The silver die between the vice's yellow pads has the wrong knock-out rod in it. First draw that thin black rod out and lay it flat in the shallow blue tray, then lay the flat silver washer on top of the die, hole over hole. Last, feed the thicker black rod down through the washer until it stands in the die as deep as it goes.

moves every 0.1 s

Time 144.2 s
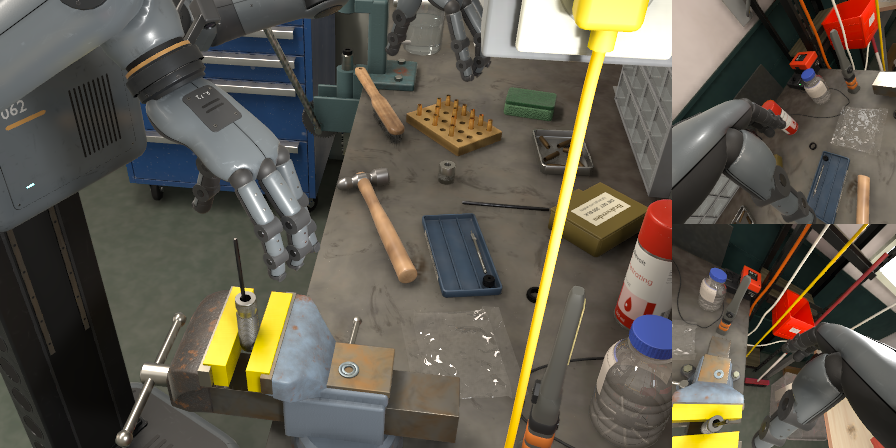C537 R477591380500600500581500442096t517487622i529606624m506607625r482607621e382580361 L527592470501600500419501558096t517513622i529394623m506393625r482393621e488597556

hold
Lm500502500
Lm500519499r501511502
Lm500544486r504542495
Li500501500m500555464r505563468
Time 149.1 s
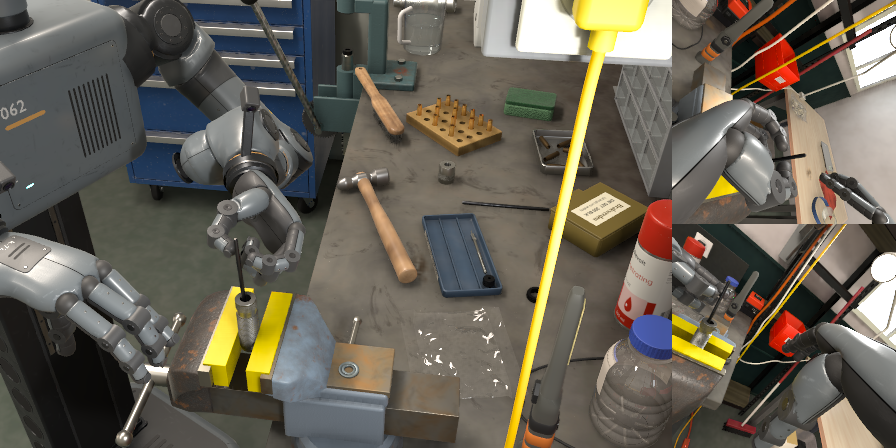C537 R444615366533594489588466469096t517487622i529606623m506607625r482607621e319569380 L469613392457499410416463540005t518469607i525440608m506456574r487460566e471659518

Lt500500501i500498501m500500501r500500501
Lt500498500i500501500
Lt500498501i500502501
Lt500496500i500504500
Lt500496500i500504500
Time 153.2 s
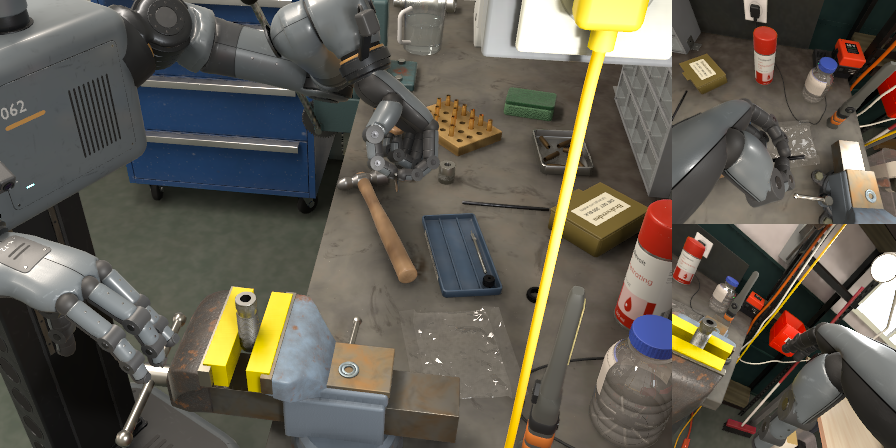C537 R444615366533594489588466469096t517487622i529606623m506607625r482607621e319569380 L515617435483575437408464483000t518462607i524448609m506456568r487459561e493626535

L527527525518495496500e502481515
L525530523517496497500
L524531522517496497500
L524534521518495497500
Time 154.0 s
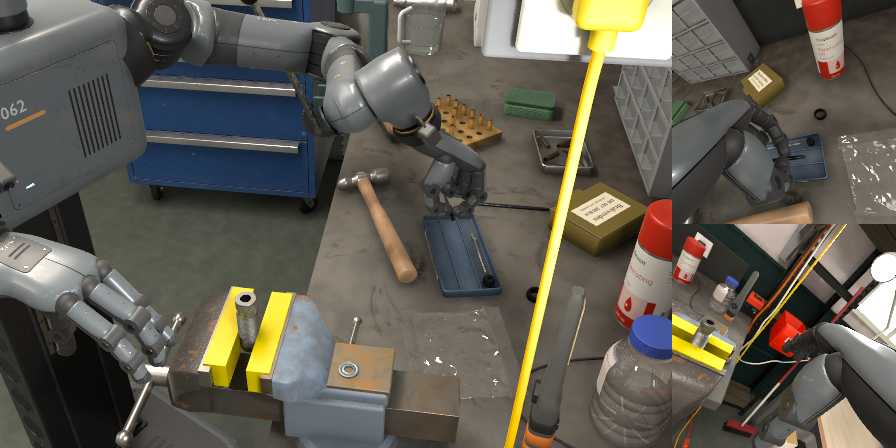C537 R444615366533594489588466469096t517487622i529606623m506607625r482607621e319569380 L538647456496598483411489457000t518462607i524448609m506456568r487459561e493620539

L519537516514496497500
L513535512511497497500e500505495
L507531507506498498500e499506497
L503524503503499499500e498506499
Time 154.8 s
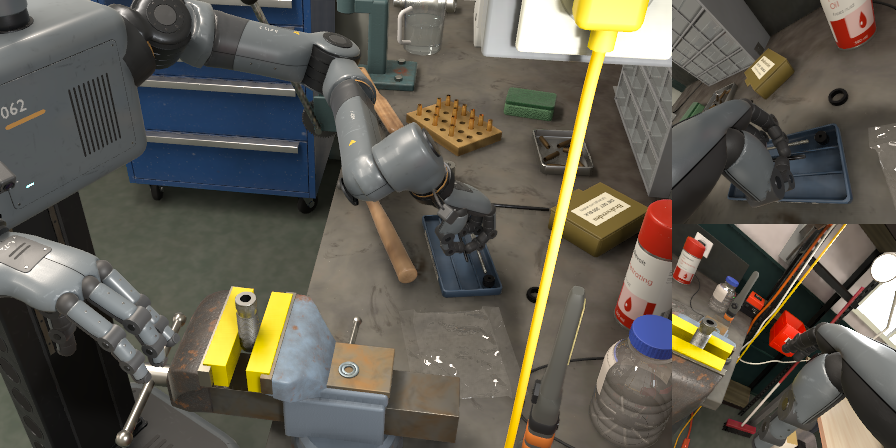C537 R444615366533594489588466469096t517487622i529606623m506607625r482607621e319569380 L544667462500600500413500451000t518462607i524448609m506456568r487459561e493624537

hold
hold
L501502499498500499500
L501504498497500499500
L500504498497500498500
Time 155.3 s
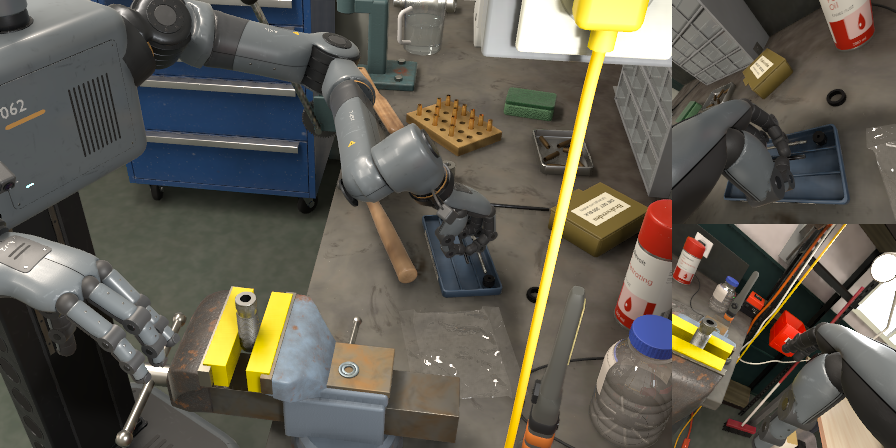C537 R444615366533594489588466469096t517487622i529606623m506607625r482607621e319569380 L545668462501600498413500451000t518462607i524448609m506456568r487459561e492625537

L500503497497500498500
L501504498497500498500t500498500i500504497m500500501
L501505498497500498500
L501505498497500499500
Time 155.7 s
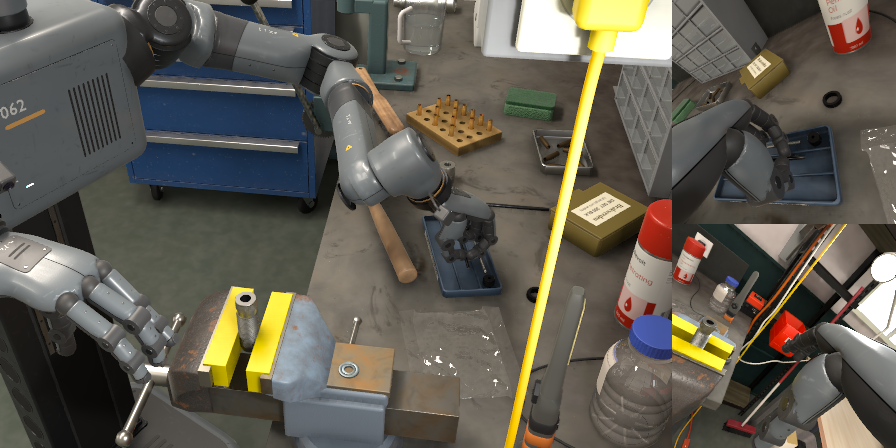C537 R444615366533594489588466469096t517487622i529606623m506607625r482607621e319569380 L545670461504600493413500451000t517462607i524448609m506456569r487459561e492626538

L500505498498499499500
L500505498498499499500
L500505499498500499500
L501504500
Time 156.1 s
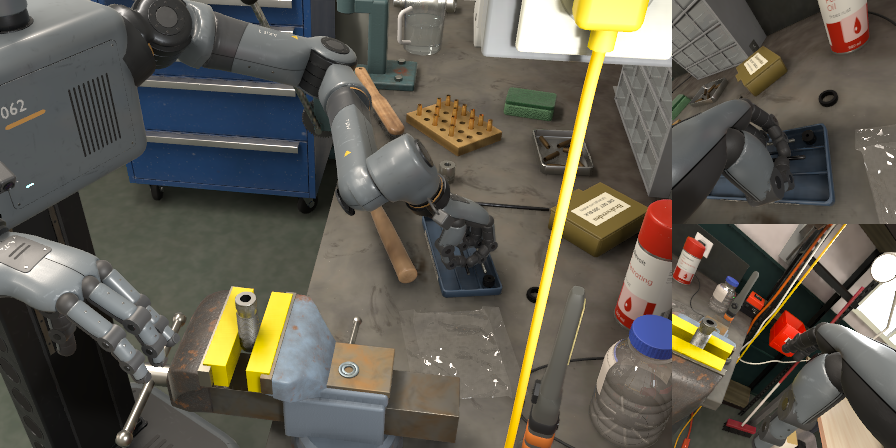C537 R444615366533594489588466469096t517487622i529606623m506607625r482607621e319569380 L545672460505599490413500451000t517462607i524448609m506456569r487459561e491627539

L501504500
L500505500
L500505500
L500505500
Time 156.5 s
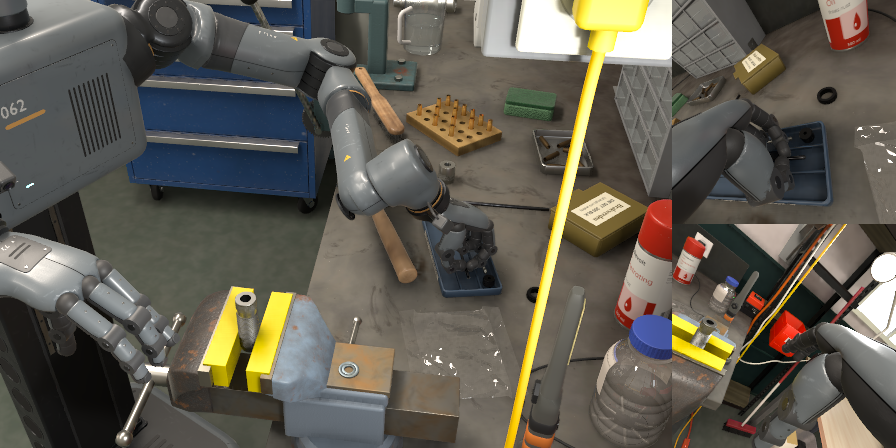C537 R444615366533594489588466469096t517487622i529606623m506607625r482607621e319569380 L545675460506599490413500451000t517462607i524448609m506456569r487459561e491628539

L500505500
L499505500
L500500500
hold
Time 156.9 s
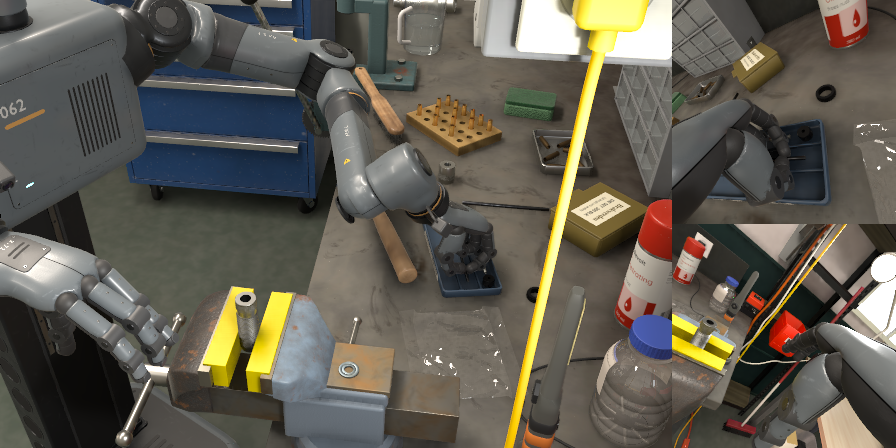C537 R444615366533594489588466469096t517487622i529606623m506607625r482607621e319569380 L545676460506599490413500451000t517462607i524448609m506456569r487459561e491629539

hold
hold
hold
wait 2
L499499500t501499500i500502499
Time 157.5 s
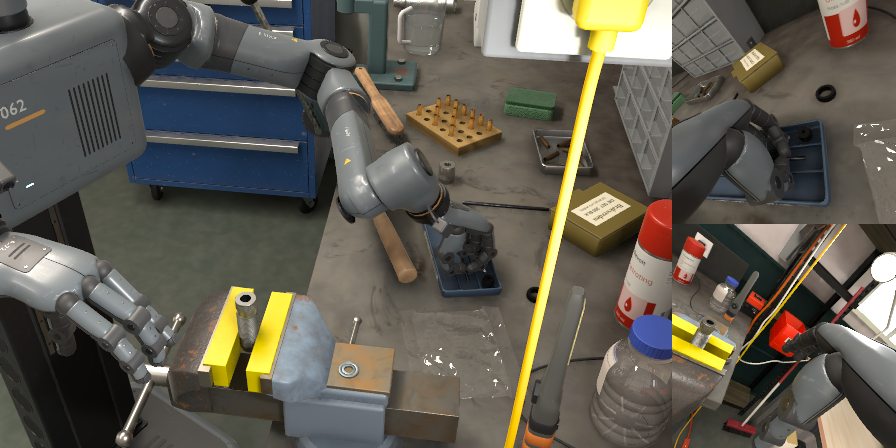C537 R444615366533594489588466469096t517487622i529606623m506607625r482607621e319569380 L545676459506599490413500451000t517462607i524448609m506456569r487459561e491629538

Lt500501500i500499500
hold
Lt500502500i500498500
Lt500503500i500497500
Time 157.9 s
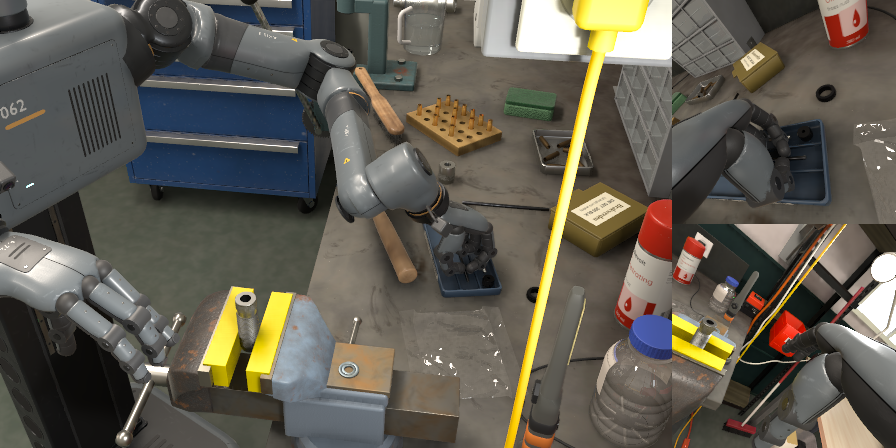C537 R444615366533594489588466469096t517487622i529606623m506607625r482607621e319569380 L545675459506599490413500451000t517463607i525446609m506456569r487459561e491629539

Lt500504500i500496500
Lt500504500
Lt500504500i500498500
L500493500
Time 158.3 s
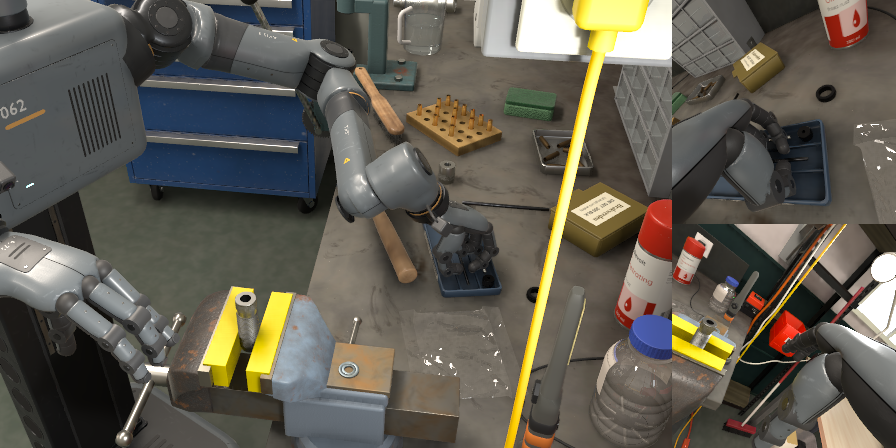C537 R444615366533594489588466469096t517487622i529606623m506607625r482607621e319569380 L545675460505599490413500451001t517467607i525443609m506456569r487459561e491629539

L500484500t500501500
L498476496500504499500t500505501i501493500m500500503r500501503
L494471491501508499500t500510500i501488500m500500504r500501504
L490472485501512500500t500509500i501488500m500500504r500501504
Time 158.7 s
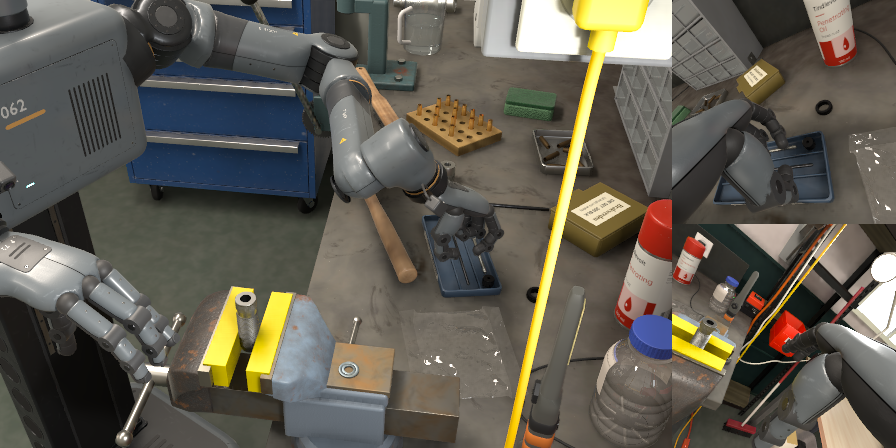C537 R444615366533594489588466469096t517487622i529606623m506607625r482607621e319569380 L544664457506599490409501458013t517475608i526434609m506456572r487460564e492626539

L488477480501516500500m500500503r500500503
L487482478501518500500m500500502
L487483477501519500500e504490497
L487483478501519500500r500500501
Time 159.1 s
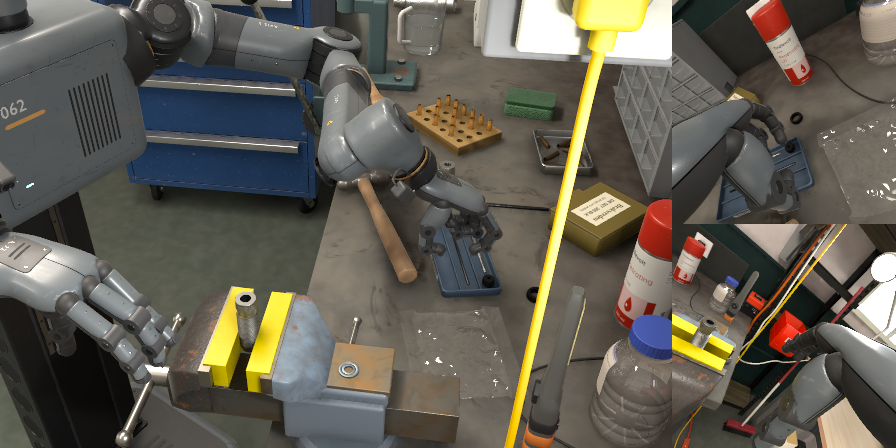C537 R444615366533594489588466469096t517487622i529606623m506607625r482607621e319569380 L538656447503600491401502485018t517478607i526429609m506456574r487460566e493622537

L486482478501518500500
L486482477500518499500
L486482477500518499500
L487482478501518500500
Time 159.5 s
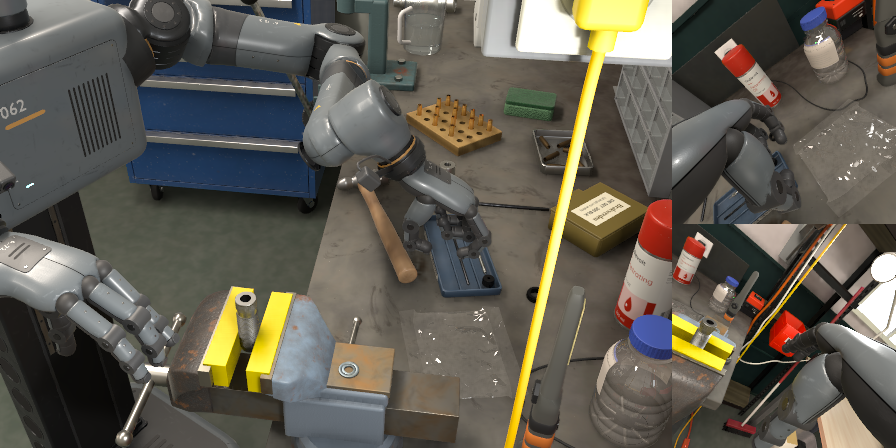C537 R444615366533594489588466469096t517487622i529606623m506607625r482607621e319569380 L531648437502600492401503513018t517478607i526429609m506456574r487460567e495619534

L487482478501519500500
L486483478501519500500
L486482477501518500500e504490490
L487481477500518500500
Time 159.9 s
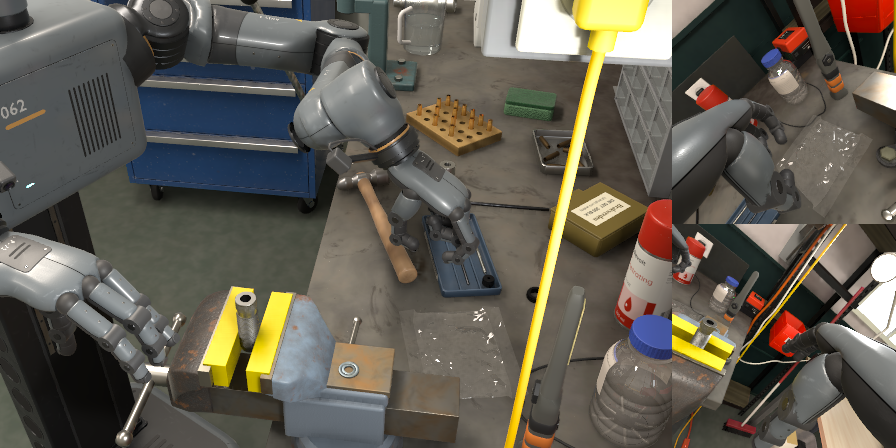C537 R444615366533594489588466469096t517487622i529606623m506607625r482607621e319569380 L526640427501600493408503540018t517478607i526429609m506456574r487460567e497616530

L487482478500518500500
L486483478501518499500
L486483478501519499500
L486483478501519500500
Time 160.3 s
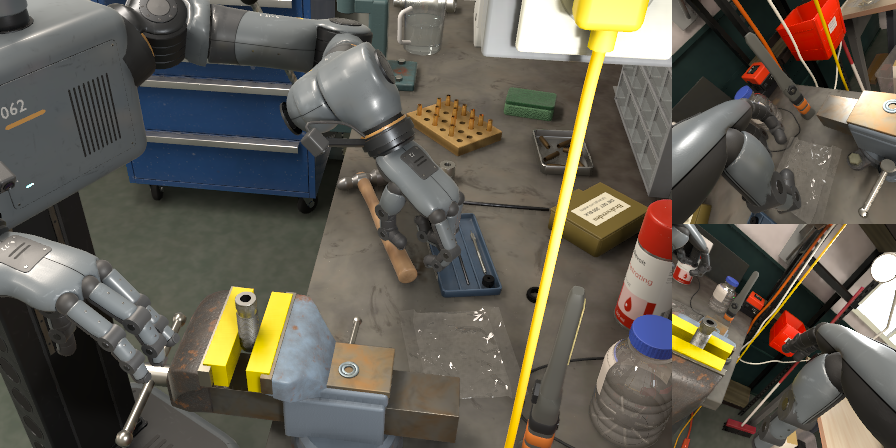C537 R444615366533594489588466469096t517487622i529606623m506607625r482607621e319569380 L519632417500600495424503565018t517478607i526429609m506456574r487460567e498613524

L486484477500518500500
L486487477500518500500
L486491477501518500500
L485495476501518499500
